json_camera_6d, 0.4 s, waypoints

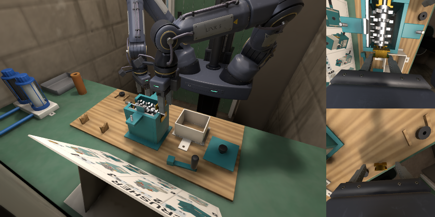R -103 -74 807, 2 77 64, -55 -52 65, 85. L 9 -11 536, 2 78 63, 46 -57 69, 43. Camera 513, -2 -77 -63
{"right": {"position": [-0.103, -0.074, 0.807], "rotation": [-0.838, 0.362, -0.409, -0.545, -0.523, 0.655], "gripper": 0.085}, "left": {"position": [0.009, -0.011, 0.536], "rotation": [-0.889, -0.278, 0.365, 0.458, -0.566, 0.686], "gripper": 0.043}}

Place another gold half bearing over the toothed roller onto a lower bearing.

{"right": {"position": [-0.103, -0.074, 0.807], "rotation": [-0.832, 0.365, -0.418, -0.554, -0.515, 0.654], "gripper": 0.085}, "left": {"position": [0.009, -0.007, 0.535], "rotation": [-0.888, -0.279, 0.365, 0.459, -0.565, 0.685], "gripper": 0.033}}
